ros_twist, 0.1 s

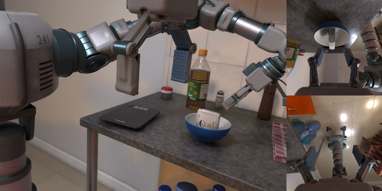R 452 37 275, 0 0 -100, 0 -100 0, 96. L 391 505 147, -61 -7 -79, 10 -99 1, 60. Base. Camera 623 -197 344, -61 74 -27, 76 65 7

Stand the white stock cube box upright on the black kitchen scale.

right_twist: {linear: {x: 0.000, y: 0.000, z: 0.000}, angular: {x: 0.00, y: 0.00, z: 0.00}}
right_gripper: {position: 0.096}
left_twist: {linear: {x: 0.003, y: 0.019, z: -0.063}, angular: {x: -0.05, y: 0.30, z: 0.04}}
left_gripper: {position: 0.060}
cmd_vel: {linear: {x: 0.000, y: 0.000}, angular: {z: 0.00}}
